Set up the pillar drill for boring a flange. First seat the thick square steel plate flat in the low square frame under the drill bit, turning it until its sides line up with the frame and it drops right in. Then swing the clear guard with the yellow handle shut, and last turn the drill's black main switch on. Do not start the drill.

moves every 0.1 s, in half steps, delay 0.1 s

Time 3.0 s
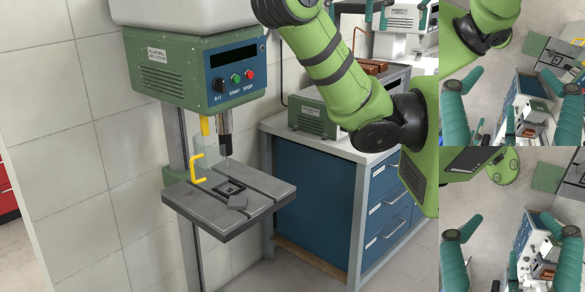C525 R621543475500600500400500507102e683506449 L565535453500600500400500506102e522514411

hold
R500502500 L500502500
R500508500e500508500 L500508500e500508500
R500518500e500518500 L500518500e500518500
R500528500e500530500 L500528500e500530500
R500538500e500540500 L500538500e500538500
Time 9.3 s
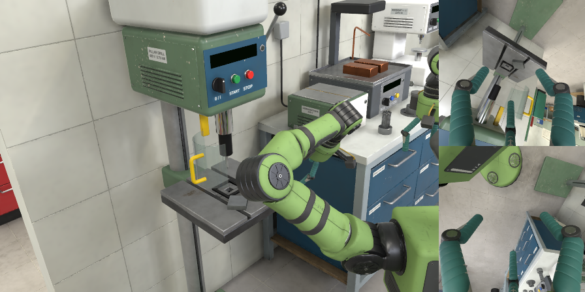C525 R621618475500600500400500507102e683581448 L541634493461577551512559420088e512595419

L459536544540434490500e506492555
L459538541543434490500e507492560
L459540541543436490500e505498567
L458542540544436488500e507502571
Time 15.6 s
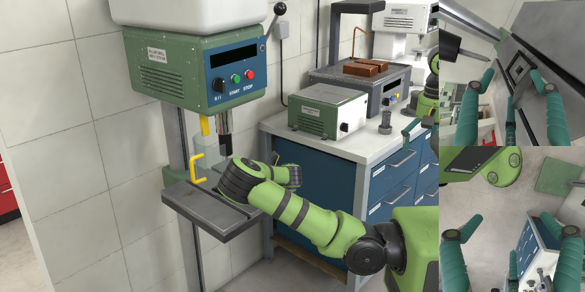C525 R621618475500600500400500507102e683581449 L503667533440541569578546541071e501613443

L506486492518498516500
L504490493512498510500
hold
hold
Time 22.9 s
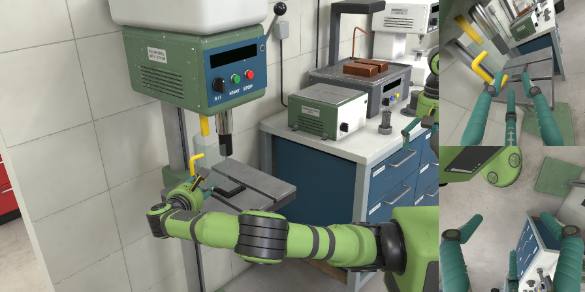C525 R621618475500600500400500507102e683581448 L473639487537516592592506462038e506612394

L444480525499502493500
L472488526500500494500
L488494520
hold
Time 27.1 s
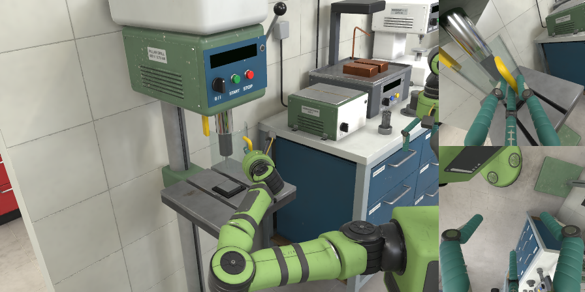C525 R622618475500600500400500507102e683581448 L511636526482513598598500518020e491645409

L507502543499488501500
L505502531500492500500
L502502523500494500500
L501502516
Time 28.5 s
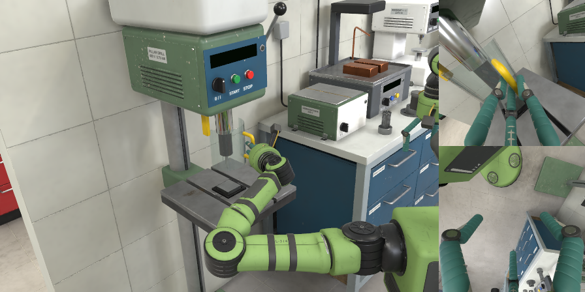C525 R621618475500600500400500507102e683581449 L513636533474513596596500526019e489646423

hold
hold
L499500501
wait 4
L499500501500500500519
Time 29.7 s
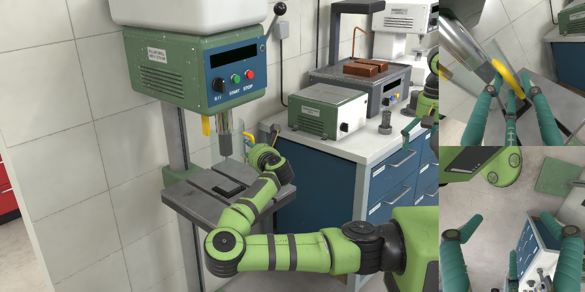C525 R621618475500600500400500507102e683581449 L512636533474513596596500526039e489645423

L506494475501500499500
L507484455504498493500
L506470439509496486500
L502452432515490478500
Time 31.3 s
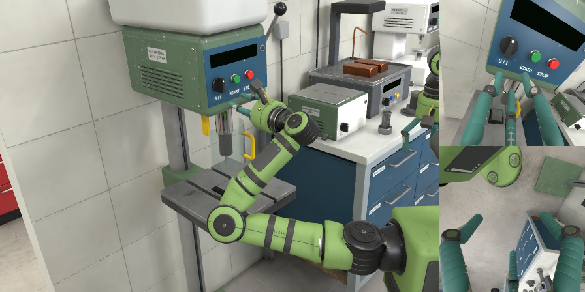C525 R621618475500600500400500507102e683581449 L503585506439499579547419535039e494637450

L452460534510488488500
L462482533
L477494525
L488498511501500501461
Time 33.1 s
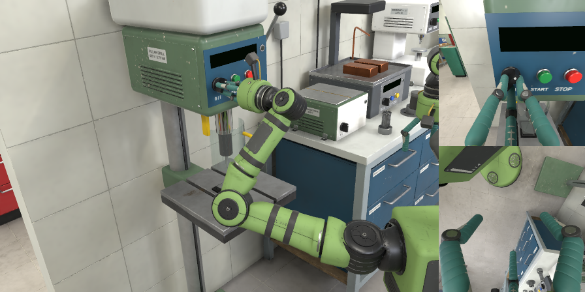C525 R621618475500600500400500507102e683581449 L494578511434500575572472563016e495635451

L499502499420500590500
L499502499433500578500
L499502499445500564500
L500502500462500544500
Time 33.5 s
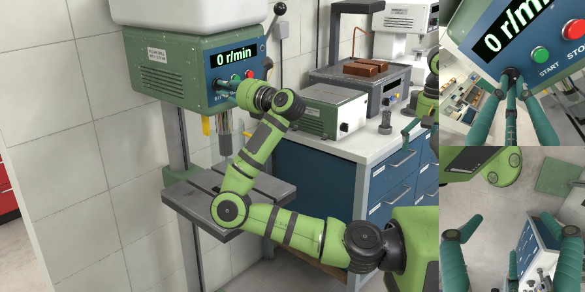C525 R621618475500600500400500507102e683581449 L494578511434499575570535562016e494635449

L500502500475498529500
hold
L501502501494500506500
hold
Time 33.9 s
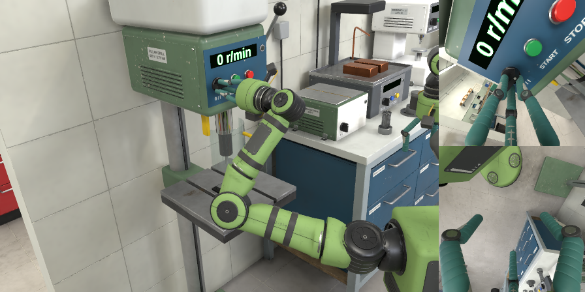C525 R621618475500600500400500507102e683581449 L494578511434499575565549558016e494635449

hold
hold
L501502501497500503522
hold
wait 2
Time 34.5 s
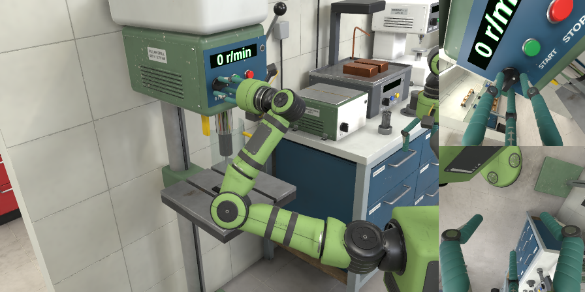C525 R621618475500600500400500507102e683581449 L494578511434499575565550557038e494635449

L507500490
L520500475
L539500460500502500500
L555500448500508500500
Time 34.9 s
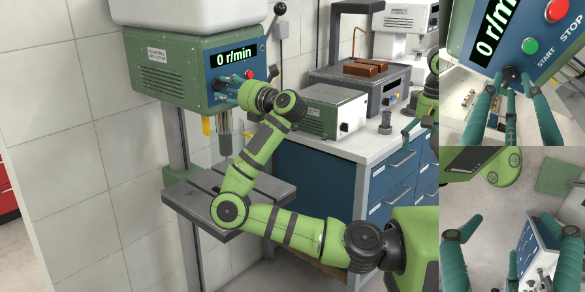C525 R621618475500600500400500507102e683581449 L496579509434499575565550557038e494635449

L571500444500520500540e500484489
L583500446500538500540
L586500454499548499540
L579500464499550499533
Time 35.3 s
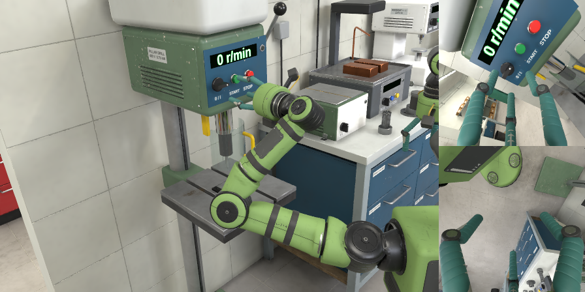C525 R621618475500600500400500507102e683581449 L510578499448499586574550545077e494632446

L566500473499544499500
L553502480500536500500
L537502487500526500500
hold
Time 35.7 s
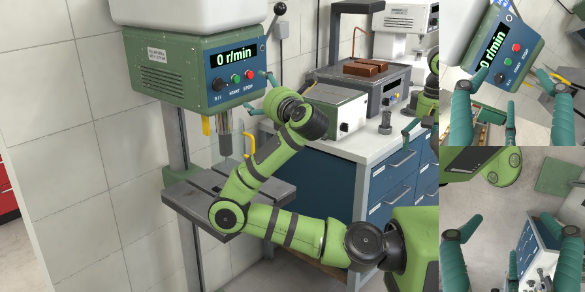C525 R621618475500600500400500507102e683581449 L520579494469499595582551527088e493633443

L507500499
hold
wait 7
L500500500500502500500
hold
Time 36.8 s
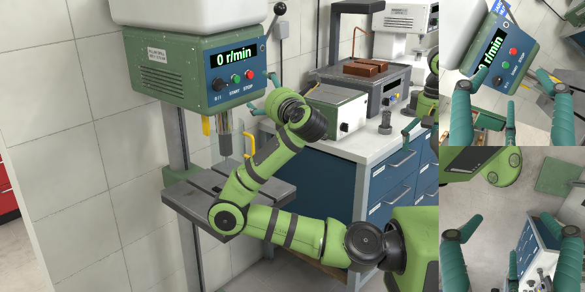C525 R621618475500600500400500507102e683581449 L521579494471499596583551525088e493633443

hold
hold
hold
hold
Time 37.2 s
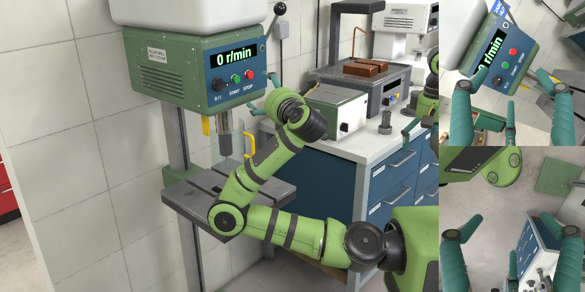C525 R621618475500600500400500507102e683581449 L521579494472499596583551524088e493633443

hold
hold
hold
hold
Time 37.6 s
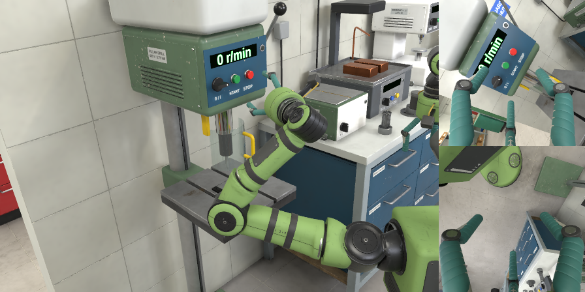C525 R621618475500600500400500507102e683581449 L521579494472499596583551524088e493633443

done
